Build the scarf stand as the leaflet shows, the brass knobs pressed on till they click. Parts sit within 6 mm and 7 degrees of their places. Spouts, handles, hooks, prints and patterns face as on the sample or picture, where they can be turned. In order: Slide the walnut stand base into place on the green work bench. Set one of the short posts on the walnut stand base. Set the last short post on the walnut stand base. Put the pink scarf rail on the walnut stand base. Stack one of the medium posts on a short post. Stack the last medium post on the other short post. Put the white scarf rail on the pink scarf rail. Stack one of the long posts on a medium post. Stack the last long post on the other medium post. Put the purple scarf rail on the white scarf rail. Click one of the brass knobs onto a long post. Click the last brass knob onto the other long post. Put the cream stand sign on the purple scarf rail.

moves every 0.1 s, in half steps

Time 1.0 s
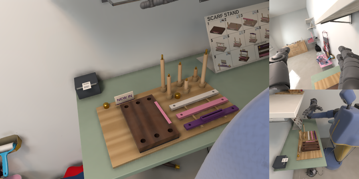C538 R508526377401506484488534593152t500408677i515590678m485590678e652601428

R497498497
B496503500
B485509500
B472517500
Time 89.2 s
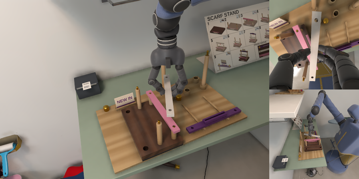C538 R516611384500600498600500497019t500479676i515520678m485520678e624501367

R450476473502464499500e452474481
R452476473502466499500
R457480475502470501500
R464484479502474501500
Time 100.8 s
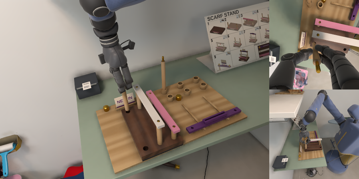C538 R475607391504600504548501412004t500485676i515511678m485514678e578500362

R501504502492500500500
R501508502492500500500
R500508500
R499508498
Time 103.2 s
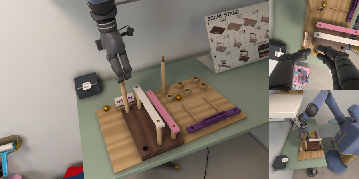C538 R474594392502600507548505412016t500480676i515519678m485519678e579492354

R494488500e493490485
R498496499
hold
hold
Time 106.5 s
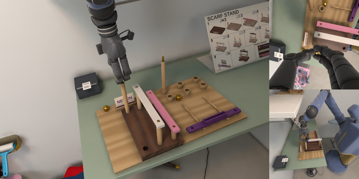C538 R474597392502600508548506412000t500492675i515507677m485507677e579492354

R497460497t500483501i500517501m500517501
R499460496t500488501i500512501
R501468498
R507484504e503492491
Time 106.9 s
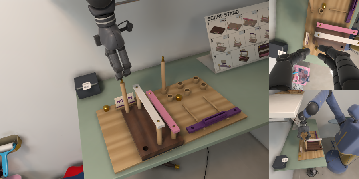C538 R474589392502600508548506412025t500475676i515523678m485523678e579489351

R517502507502498499500i500501500
R529518512502496499500
R540530521502494499500
R552538534502494499500
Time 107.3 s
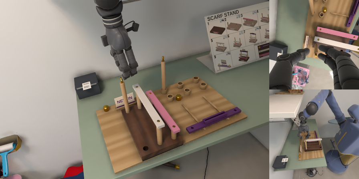C538 R480593396502600509550507414027t500474676i515524678m485524678e585489352

R559544543500494500500
R563548550498492501500
R562552554498492499500
R559550555495494497500e528524531
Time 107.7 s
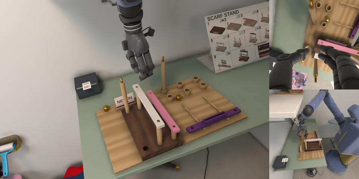C538 R494604407502600508555506417027t500474676i515524678m485524678e596494361

R556550552495494497500
R549544546495494497500
R541538538495496497500
R527526527498498499500
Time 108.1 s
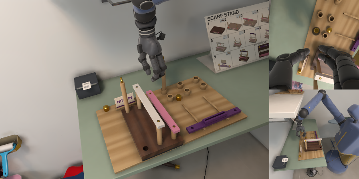C538 R506614417503600503558501419027t500474676i515524678m485524678e601499366

R515516516500498500500
R508506506
hold
R499498498
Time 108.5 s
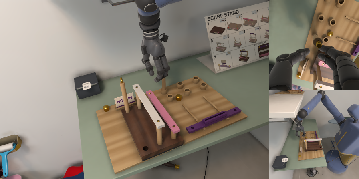C538 R508617420503600503559500419027t500474676i515524678m485524678e602501368

hold
hold
R504498501
R510498505501500498500
R516496512
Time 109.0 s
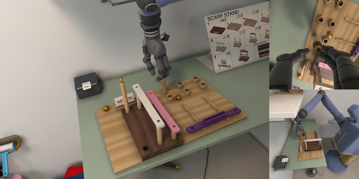C538 R510617421504600503559500419027t500474676i515524678m485524678e603501368

R522496516
R527496519
R526496517
R519496513
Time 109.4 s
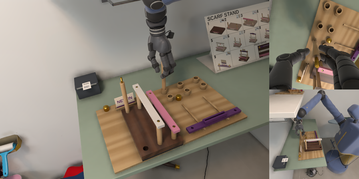C538 R516617426504600503559500419027t500474676i515524678m485524678e606501368

R511496507
R505496503
hold
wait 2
Rt500505500i500495500m500496500
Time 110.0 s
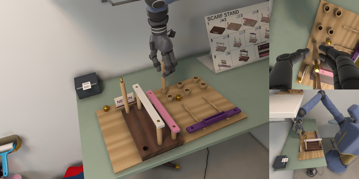C538 R517616427504600503559500419027t500474676i515524678m485524678e607501368

hold
Ri500495500m500496500
Rt500505500i500495500m500496500
Ri500495500m500496500
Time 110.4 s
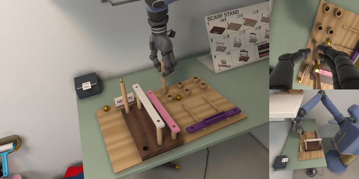C538 R517616427504600503559500419016t500480676i515518678m485520678e607501368

Rt500505500i500495500m500496500
Rt500505500i500495500m500495500
Rt500505500i500495500
Rt500499500i500499500m500495500
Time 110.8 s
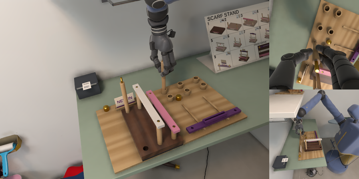C538 R517616427504600503559500419007t500485677i515513679m485515678e607501368

Rt500502499i500498499m500499499
Rt500506497i500496498m500497498
Rt500508497i500495498m500497498
R499494496t500506498i500497499m500497499
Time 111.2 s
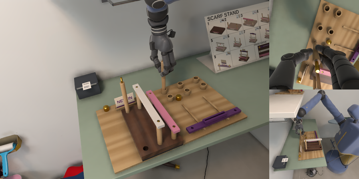C538 R517616427504600503559500419005t500486676i515513678m485515678e607501368

R499484496i500496498e491494492
R497472497m500496499
R497458497
R499458496
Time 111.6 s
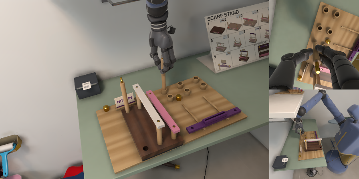C538 R517611426504600503559500419005t500486676i515512678m485515678e606498365

R498468494
R497480482501500496500
R498488465504502493500
R495488443503502491500
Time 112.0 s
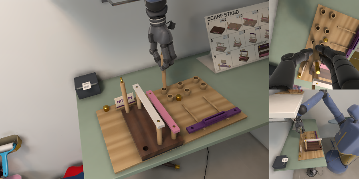C538 R517607423507600505559500419005t500486676i515512678m485515678e605495362

R496486424501502489500
R494480412498504486500e472474469
R494476404492506486500t500505498m500495498e464472465
R493472400487506485500t500506498i500496499
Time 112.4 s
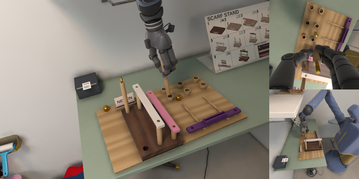C538 R516603404515599503556494417005t500486676i515512678m485515678e601488354

R493470400485506484500m500494498
R491468400485506486500t500507497e453468449
R491468400483506486500i500495498e452462437
R492468398483506486500e458472450
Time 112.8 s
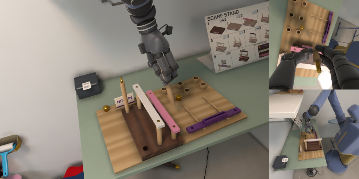C538 R515597383526596492551480417004t500486676i515512678m485515678e593481343

R490472398484508488500e469484468
R487480402483508491500e478484469
R482486401484508494500e490486474
R477492403487508500500e512502505
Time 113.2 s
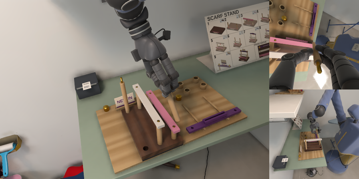C538 R512592361531593481545468417004t500487676i515512678m485515678e589477336

R471500413491508505500
R468506428496508507500
R464514444502508512500
R461518460507508515500
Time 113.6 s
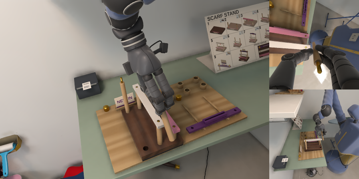C538 R506594345525594478542469415004t500487676i515512678m485515678e595482345

R456524474513506517500
R454528487520506519500
R456530499525504520500
R462530507524504518500e500506508
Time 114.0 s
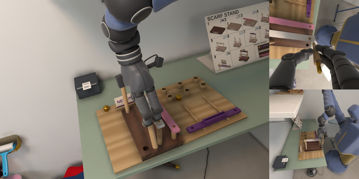C538 R496600342512599491542487410004t500487676i515512678m485515678e597486351

R471528509521502514500
R481522506513502509500
R490518503506500505500
R496512501t500505498i500496499
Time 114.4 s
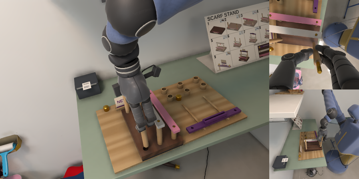C538 R492606344506600501541499409004t500487676i515512678m485515678e595487352

Rt500504499i500497499m500495498
hold
hold
hold
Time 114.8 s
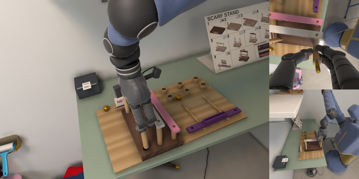C538 R492607344505600502542499409005t500486676i515512678m485515678e595487353

R499502502496500501500
R499506504494500502500
R499508504494500502500
R498508501
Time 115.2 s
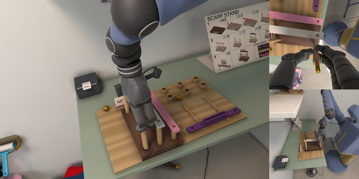C538 R492608345504600498542497409005t500486677i515512678m485515678e597490355

R499510496
R499510496
R499508498
R499510498t500506497i500497499
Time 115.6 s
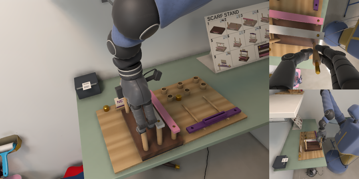C538 R492610345504600498542496409004t500486677i515512678m485514677e596491357

Rm500495498
Rt500507497i500496499
hold
Rm500494499
hold
R499498496
R499494496
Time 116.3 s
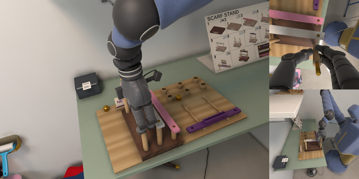C538 R492610345504600498542496409004t500486676i515511678m485514678e596491357

R499490496502500501500
R499488496504500501500t500504499i500498499m500496498
hold
R499496498
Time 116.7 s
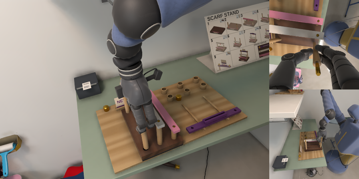C538 R492609345503600500542498409004t500486676i515512678m485514678e597490356

hold
hold
R497500497
hold
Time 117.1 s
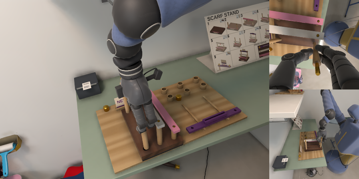C538 R492609345503600499542498409004t500486676i515512678m485514678e597490356

R496502499
hold
R498500499
hold
hold
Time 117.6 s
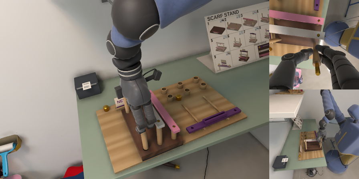C538 R492609346504600499542498409004t500486676i515512678m485514678e596490356

R498502499
R496504499
R497506497
R497508497
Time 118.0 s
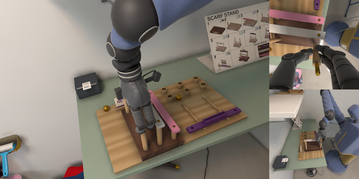C538 R491611346504600499542498409004t500486676i515512678m485514677e596491357

R499508496
R499510498
Rt500506497i500497499m500495498
Rt500507497
hold
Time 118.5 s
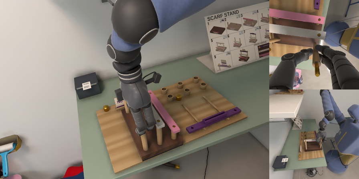C538 R491612346504600499542498409004t500486676i515511678m485514677e595491357

hold
Rt500503499i500498500m500497500
R499502498t500499500i500499500m500499500
Rt500498500i500502500m500501500
R499500498t500497500i500503500m500503500
R497492497t500497500i500505500m500505500e505494494
R497478497
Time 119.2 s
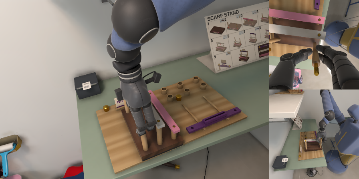C538 R491611346503600499542498409011t500482676i515515677m485518677e595491357

R499456496i500503500
R499440498t500499500i500502500m500499500
R498434499t500498500i500502500m500499500
R496440499e514476471
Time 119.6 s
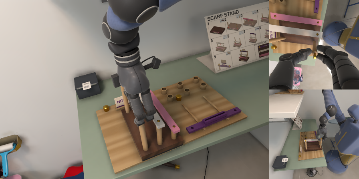C538 R491598345503600499542498409014t500481676i515517677m485518677e598486351

R492456500500500500500i500502500m500501500e506482477
R492472502i500501501m500501501e500490487
R494488502e499496496
hold
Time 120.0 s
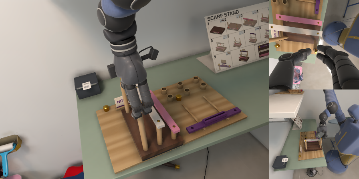C538 R490593346503600499542498409016t500480676i515519678m485519678e599483348

hold
R499498496
Rt500504500i500495500m500496500
Ri500494500m500495500
R498500499t500505500i500494500m500495500
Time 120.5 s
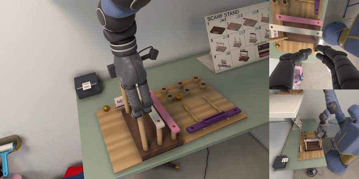C538 R490593346503600499542498409010t500483676i515515679m485516678e599483347

Rt500505500i500494500m500495500
Rt500504500i500494500m500495500
Rt500504500i500494499m500495500
R499500496t500504500i500496499m500494500
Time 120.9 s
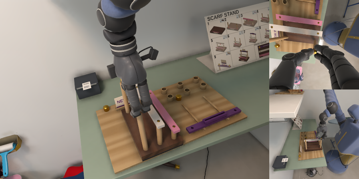C538 R490593346503600499542498409000t500488676i515509679m485511678e599483348

R501504496t500501500m500499499
R501506498t500503499i500497499m500498499
R503510497t500503498i500496498m500498498
R505514496i500496499m500498499
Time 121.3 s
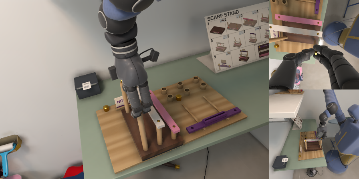C538 R491595346503600500542498409000t500490676i515506677m485507677e599484349

R503518495t500503499m500498500
R501524496t500504499m500498500
R499530498
R499530498
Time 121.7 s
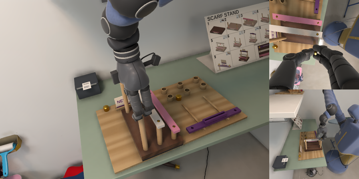C538 R491598346503600499542498409000t500490676i515505677m485507677e599486351

R499524498
R499520496
R499516498
R499510498
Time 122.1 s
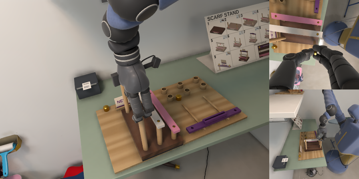C538 R491599346503600500542498409000t500490676i515504677m485506677e598486351

R499502498
R499494498
R499494496
Ri500497499
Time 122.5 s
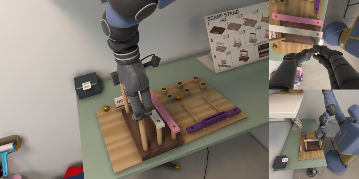C538 R491599346503600499542498409000t500491676i515505678m485506677e599486351

Rt500504499m500498500
hold
R499496498t500503499
R499488498t500497500i500503500m500504500
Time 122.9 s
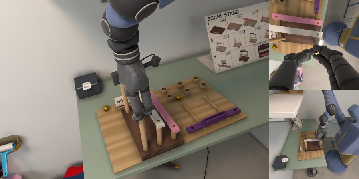C538 R492598346503600499542498409000t500492676i515505678m485506678e599486351

R499478498t500487500i500514500m500513500e507490488
R497466497t500481501i500520501m500520501e508484479
R499458496t500484501i500519501m500517501
R502464499t500491500
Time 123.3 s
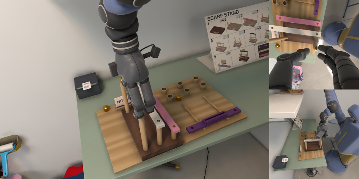C538 R492591346503600500542498409028t500473677i515524678m485524678e600483347

R505478503i500505500
R517498507500502500500
R533512511
R551526518
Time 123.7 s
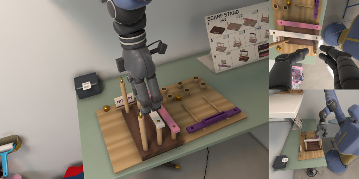C538 R497591348503600500541498409032t500472676i515527678m485527678e605483347

R566536524e560518526
R576544529501502502500e571522529
R580548530e576526529
R583552533500502500500e576530529
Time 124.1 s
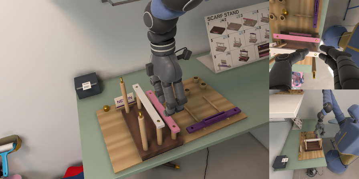C538 R515602355502600500540499408032t500472676i515527678m485527678e621487353

R583552533500502500500e575532525
R583550531e575532521
R585552531500502500500e575534519
R585552533
